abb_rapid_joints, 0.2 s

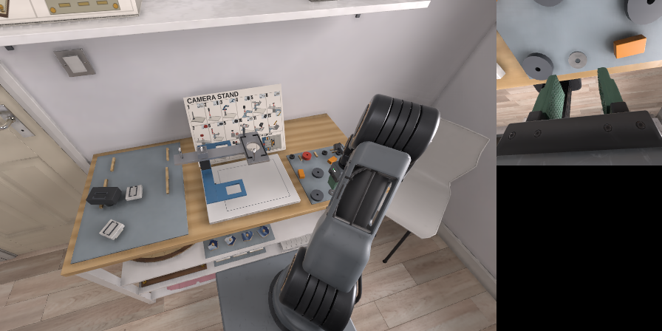R joints 44 36 106 0 38 -45, 380 -310 77, 0 1 -100, 1 -100 -1, 48. Torso joints 494. Base. Head -15 50. Camera 14 147 738, 62 -17 -77, -26 -97 0
MoveAbsJ [44.1,36.0,106.4,0.1,38.0,-44.6], vmax, fine, tool0;
g_MoveTo 47.9;
Set_torso [493.9];
Set_base [0.0,0.0,0.0];
Set_head [-14.9,49.9];

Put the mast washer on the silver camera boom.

MoveAbsJ [44.1,36.8,106.3,0.1,37.3,-44.5], vmax, fine, tool0;
